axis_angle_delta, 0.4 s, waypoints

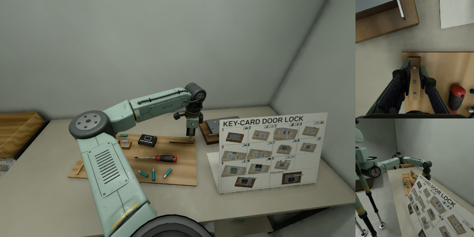R 699 -123 822, 0 0 -100, -98 18 0, 17. Base. Camera 240 -9 1354, 74 -8 -66, -10 -99 0

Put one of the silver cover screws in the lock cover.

position: 0.0 0.0 -2.3; rotation: 0.53 0.17 0.83 0.3
base: 0.0 0.0 0.0
